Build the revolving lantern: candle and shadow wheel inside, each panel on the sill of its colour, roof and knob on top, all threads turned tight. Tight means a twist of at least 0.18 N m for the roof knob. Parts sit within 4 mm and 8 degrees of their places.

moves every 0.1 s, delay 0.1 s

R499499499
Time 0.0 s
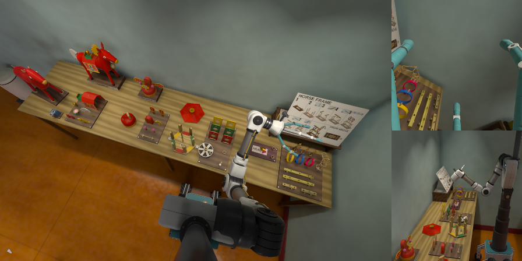C567 R643714326590510458460482410175t500404700i583548700m417548700e547739275

R496499499t500506500i495497500m505497500
R491499498t500512500i490494500m510494500
R489498498t500512500i490494500m510494500
Rt500511500i491495500m509495500
Rt500511500i490495500m510495500
Rt500511500i491495500m509495500
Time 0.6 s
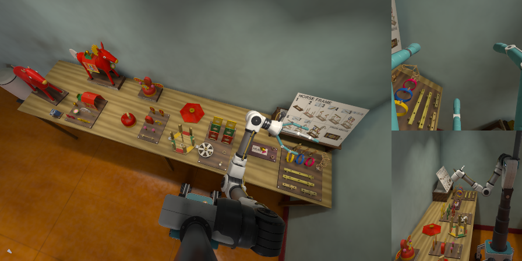C567 R641714326590510458461482410148t500420700i570540700m430540700e545740275

Rt500511500i491495500m509495500
Rt500511500i491494500m509494500
Rt500511500i491494500m509494500
Rt500511500i490494500m510494500
Rt500511500i490495500m510495500
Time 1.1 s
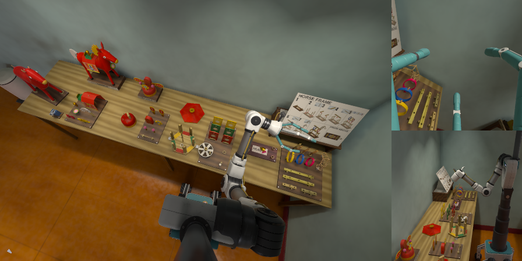C567 R641714326590510458460482410112t500439700i555531700m445531700e545740275

R497498499t500511500i490495500m510495500
R497497498t500512500i490494500m510494500
Rt500512500i490494500m510494500
Rt500512500i490494500m510494500
Rt500512500i490494500m510494500
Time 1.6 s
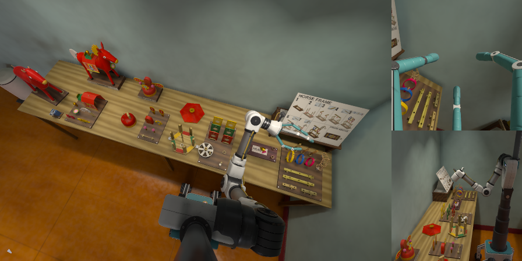C567 R641714326590510458460482410079t500456700i540523700m460523700e545740275

Rt500512500i489494500m511494500
Rt500513500i489494500m511494500
Rt500506500i489494500m511494500
Rt500506500i495497500m505497500
Rt500504500i495497500m505497500
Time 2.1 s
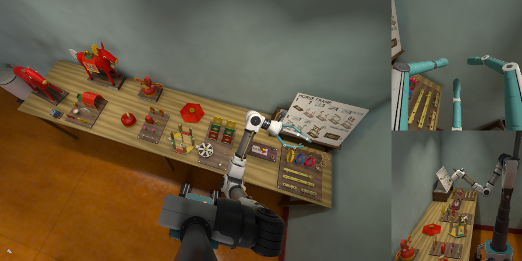C567 R641714326590510458460482410038t500475700i522513700m478513700e545740275

Rt500506498i494497498m506497498
Rt500501500i499499500m501499500 B498505500
Ri499499500m501499500 B494516500
Ri501500501m499500501 B489531500
B485544500
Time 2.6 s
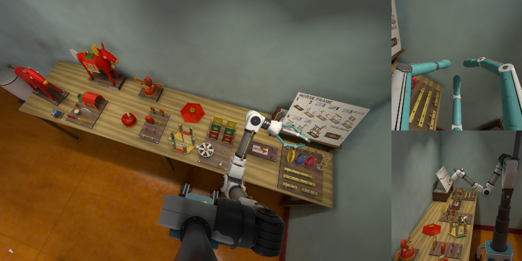C567 R639714326590510458460482410030t500479700i519511699m481511699e541740275

B482552500
B480555501
B481553501
B483546500
B486535500
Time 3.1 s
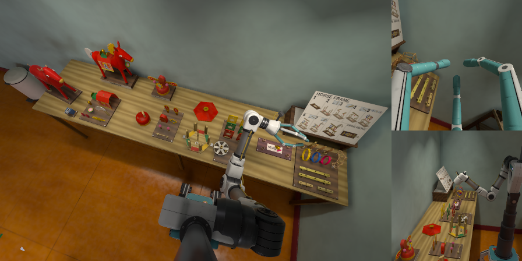C567 R639713326590509458460482410030t500478700i519511700m481511700e543740275

B491522500
B497509500
hold
hold
hold
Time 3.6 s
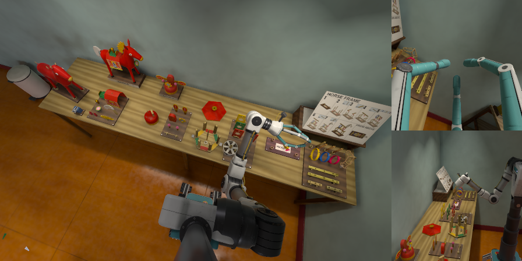C567 R643714325590509458460482410030t500478700i519511700m481511700e549740274

hold
hold
hold
R496498500
hold
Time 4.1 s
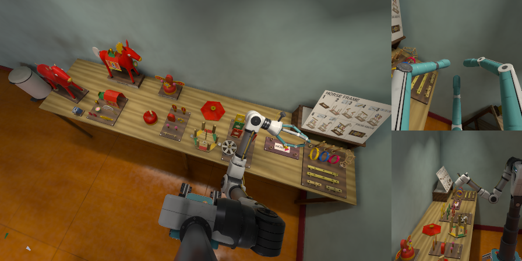C567 R640714326590510458460482410030t500478700i519511700m481511700e545740275

hold
hold
hold
hold
hold
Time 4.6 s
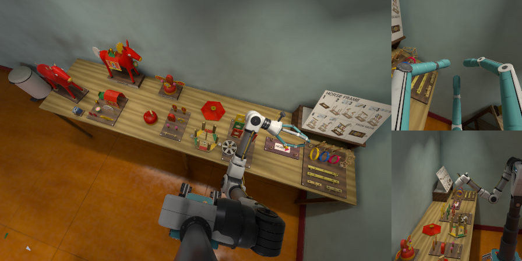C567 R641714326590510458460482410030t500478700i519511700m481511700e545740275

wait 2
Re501502502
hold
Re501506504
Re502508505
R498498499e502511506
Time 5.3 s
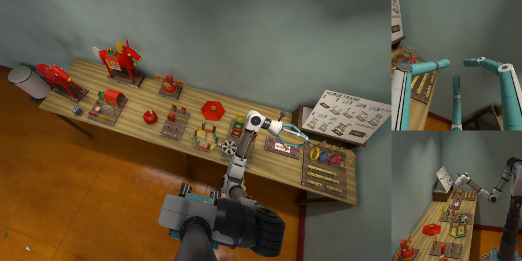C567 R641712326590510458460482410030t500478700i519511700m481511700e545740275

Re502512506
Re502513507
Re502514508
Re502515509
Re503516510
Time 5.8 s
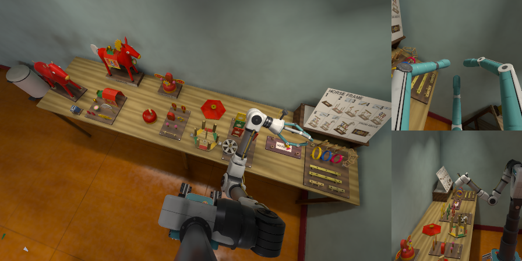C567 R640706325590510458460482410030t500478700i519511700m481511700e545739277

R499497499e503517510
Re503519511
Re503520513
Re503521514
Re504521514
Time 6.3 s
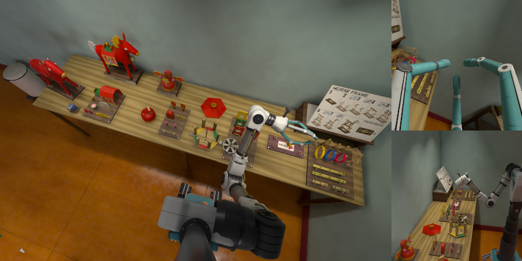C567 R640697323590510458461482410030t500478700i519511700m481511700e545737280

Re504521515
Re504521515
Re504521516
Re504521517
Re505521517
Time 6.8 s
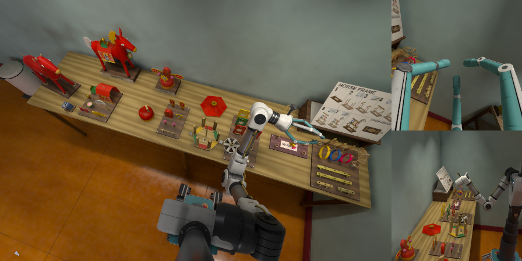C567 R639687320590510458461482410030t500478700i519511700m481511700e545734281

Re505520518
Re505520518
Re505520519
Re505520520
Re505520520
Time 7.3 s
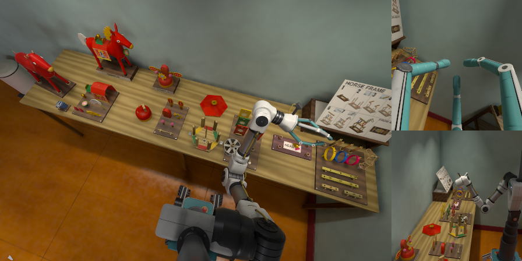C567 R638675314590510458460482410030t500478700i519511700m481511700e545731282

Re505519521
Re505519521
Re505519521
Re506518522
Re506518522
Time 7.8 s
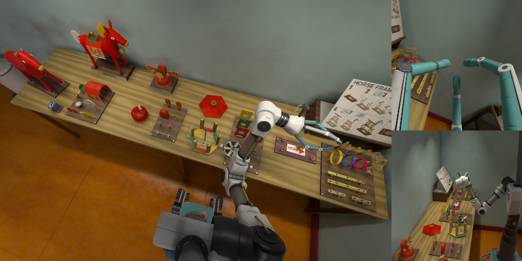C567 R636664305590510458461482410030t500478700i519511700m481511700e545726281

Re506517523
Re506517523
R498499499e507517523
Re507516524
Re507515523
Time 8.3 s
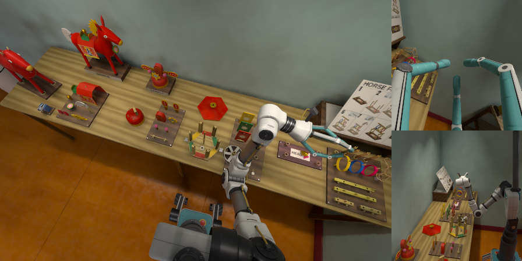C567 R633650292590510459461482410030t500478700i519511700m481511700e544721279

Re506513521
R499499499e505511518
Re505509515
R499500499e504508513
Re504507511
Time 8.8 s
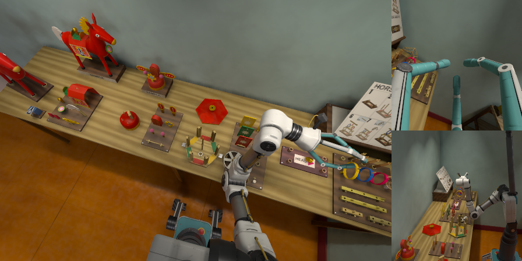C567 R630641281590510458461482410030t500478700i519511700m481511700e543716275

Re503507510
hold
hold
Re502503504
hold
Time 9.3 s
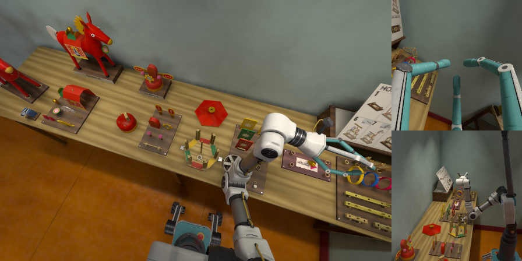C567 R629637275590510458460482410030t500478700i519511700m481511700e542713273

hold
hold
R498499499
hold
hold
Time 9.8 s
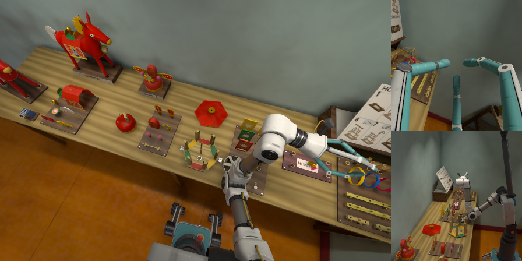C567 R628636274590510458460482410030t500478700i519511700m481511700e542712272

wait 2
R499498499
R498496498500500499500
R498493497500501498500e508501499
R497489496500501496500e513501498
R497486495500501495500e518501498
R496482495500502493500e521501498
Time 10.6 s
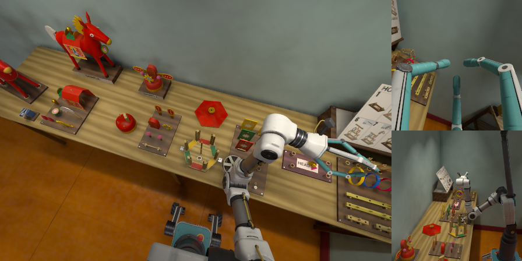C567 R628634274590507458459483410030t500478700i519511700m481511700e544712272

R494479494500502492500e525501498
R493476493500503491500e529500497
R491473491499503490500e533499496
R490471490499503488500e536498495
R488469490499504487500e540498493
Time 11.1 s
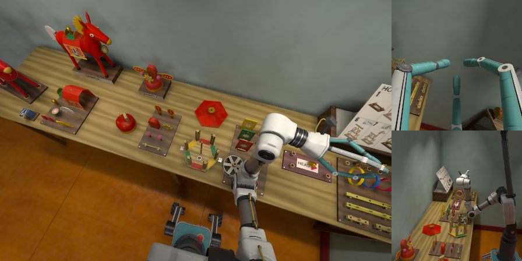C567 R626623271589496455454488412030t500478700i519511700m481511700e556712271

R486468490499504486500e544496491
R484468490498505485500e547494489
R482468490497505484500e550493487
R481469491496505483500e553492484
R479471492496506482500e555490482
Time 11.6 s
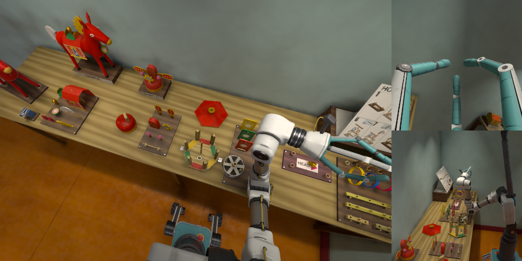C567 R620611268584479450448494415030t500478700i519511700m481511700e570710268

R478472492496506481500e557487478
R477475492495507481500e558484475
R476478493494507481500e559482471
R476482494492508480500e559479467
R477486496492509480500e559477463
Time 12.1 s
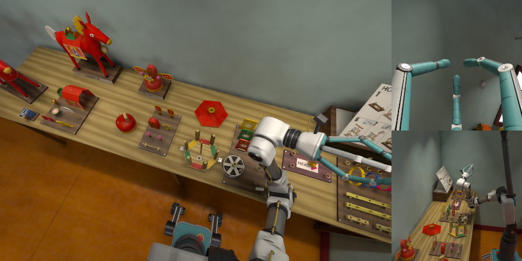C567 R610599264570453446440503420030t500478700i519511700m481511700e596703258

R479490497491509480500e558474459
R481493497490510481500e556471456
R484498497489510481500e554468451
R488502497488511481500e551466447
R492505496488512482500e548464443
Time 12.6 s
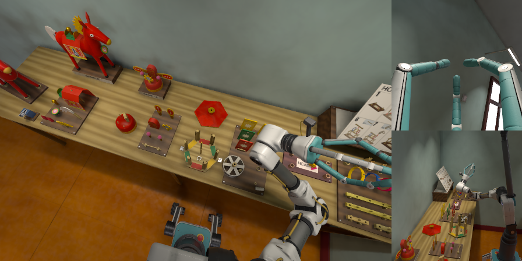C567 R601595264547429447432510427030t500478700i519511700m481511700e617692240

R496508495487513483500e543462441
R500511494487514483500e538460438
R493516497491513476500e530465445
R473520506499508464500e515480470
R449525519505501453500e501498498
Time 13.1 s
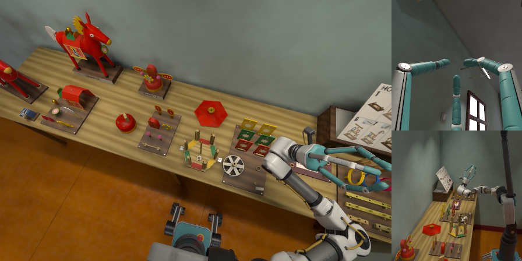C567 R598599263519414453424517437030t500478700i519511700m481511700e630680222

R429527523507496446500e493508517
R418525512509496444500e493506519
R415523495511500445500e497499513
R417524482514504447500e501492506
R423528474519510451500e504486501
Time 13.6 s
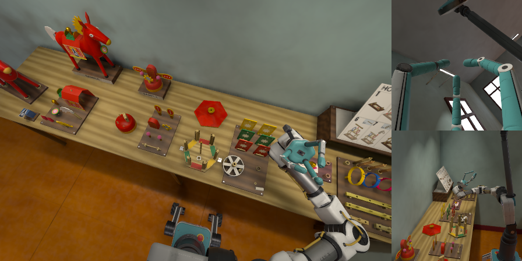C567 R563610265457431442462572442030t500478700i519511700m481511700e629679225

R435532467530517459500e507479495
R449535461545521469500e510471489
R463539459558520477500e512466483
R474543463564516482500e512465480
R485546473566511484500e511467478
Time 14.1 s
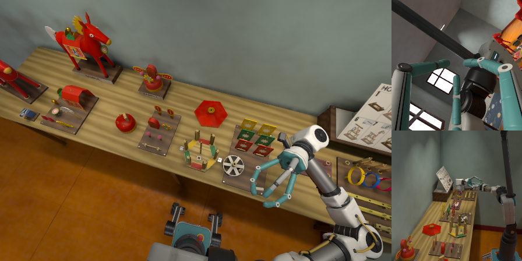C567 R541629251422493437492600500030t500478700i519511700m481511700e632668221

R495548485564507483500e510470476
R504546496561503482500e508472477
R511543504557500481500e507474476
R517537511553498480500e506477475
R523532516548497479500e505480475
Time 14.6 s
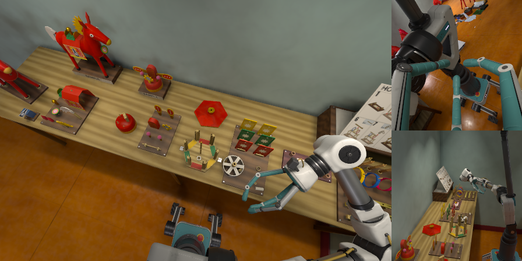C567 R542651251426556463514567573030t500478700i519511700m481511700e636657213

R527525519543496479500e504482476
R530520521539495479500e503485477
R531514521534495479500e502486479
R531509520530496480500
R531504518526496481500
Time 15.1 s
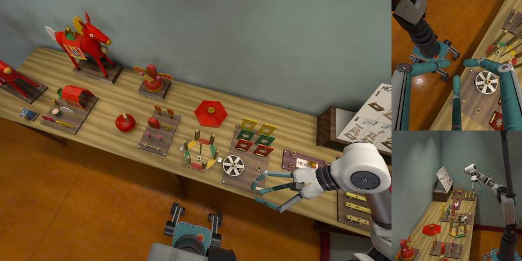C567 R555662261447585497520516597030t500478700i519511700m481511700e637651205

R529501517522497483500
R526499515519497484500
R522498512515498486500
R518497509512498488500
R514497507509499491500
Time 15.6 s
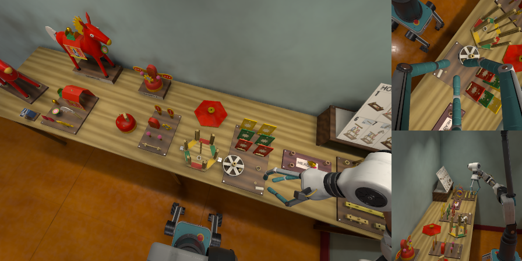C567 R567663269465592517517488598030t500478700i519511700m481511700e637649201

R509497504506499494500
hold
R501498500
hold
hold
R499505500501500500500
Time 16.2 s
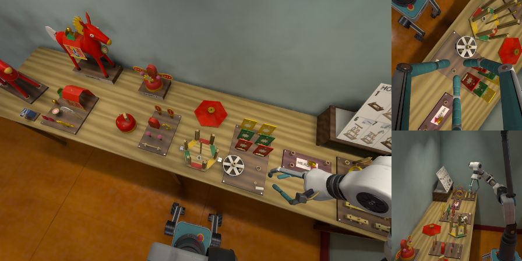C567 R570663270470593522515482597030t500478700i519511700m481511700e637649200

R499513500
R499526500
R498537499
R498550499
R498558499
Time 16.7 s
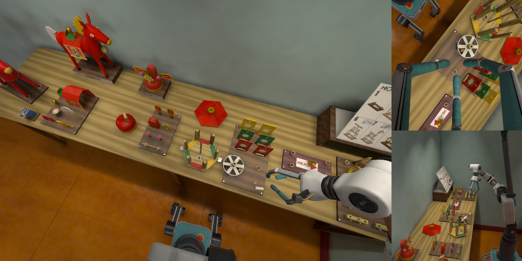C567 R570671271470593523515481597030t500478700i519511700m481511700e637650192

R499565499
R499567499
R499565499
R499561499
R499553499e497498482
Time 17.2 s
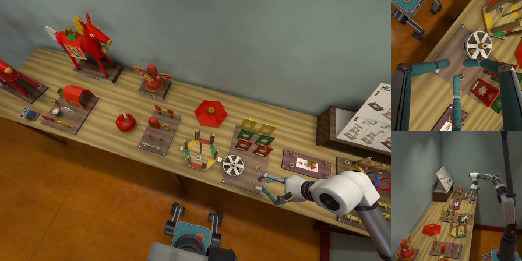C567 R570694271470593522515481597030t500478700i519511700m481511700e635649181

R498544498e498500487
R498532499
R498522499
hold
hold
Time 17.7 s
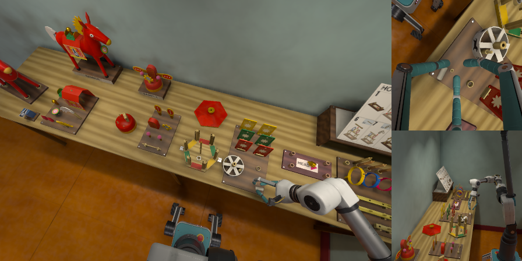C567 R570712270470593523515481597030t500478700i519511700m481511700e634649176

R499501499
hold
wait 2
R499499500499501501500t500503499i497498499m503498499
R500499500497503502500t500509498i490494497m510494497
R502500501494507505500t500503499i497498499m503498499
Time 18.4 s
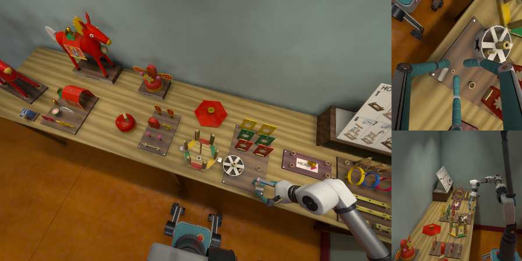C567 R570713270469593522516482597026t500480699i517510699m483510699e634649176

R503501501491510507500t500507498i491495497m509495497
R505501501488513510500t500496501i504503502m496503502
R505501501486515511500
R506501501485516512500
R506501500485517512500
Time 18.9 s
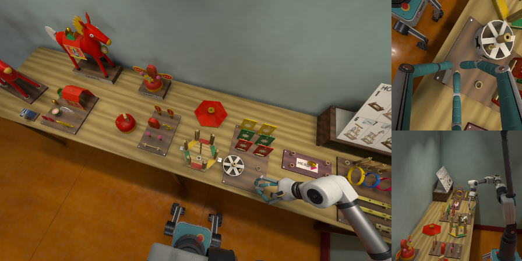C567 R572713270462591515531498595023t500481699i515509699m485509699e635650178

R507502500484517512500
R507502500484517513500
R506502500484516513500
R506503500484516513500
R506502500485517512500
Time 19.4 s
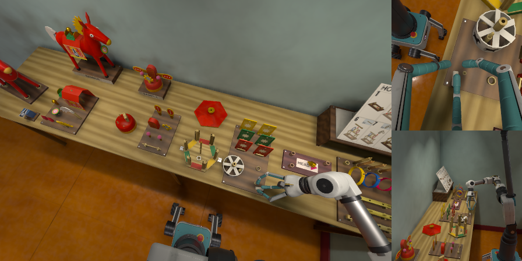C567 R574714270448585506550525583024t500481699i516509700m484509700e635652180

R506503500485517512500
R507503500485517512500
R507503500484517513500
R507503499484517513500
R506503499484517513500
